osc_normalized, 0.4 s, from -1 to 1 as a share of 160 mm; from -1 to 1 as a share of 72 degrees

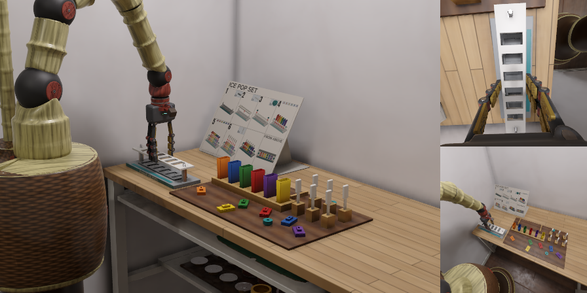R 485 278 77, 1 1 -100, -98 -21 -1, 57. Base. Camera -292 -1901 767, 40 87 -28, 91 -42 0

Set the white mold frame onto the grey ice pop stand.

[0.002, -0.009, -0.003, 0.000, 0.000, 0.000, 0.26, 0.000, 0.000, 0.000]
